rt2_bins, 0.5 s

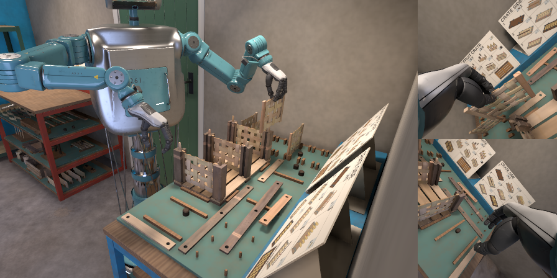R 478 -102 279, -1 0 -100, 82 58 0, 50, tips 15 14 125, 21 79 126, 4 79 126. L 422 434 343, 4 2 -100, -93 -37 -4, 1, tips 15 -37 124, 24 -52 126, 7 -54 125. Base. Camera 1197 -357 655, -77 48 -43, 52 86 2

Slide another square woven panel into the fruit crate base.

0 128 128 128 128 128 128 123 128 128 128 128 128 128 128 128 128 125 85 124 128 128 128 255 129 128 128 128 128 128 128 128 128 128 128 128
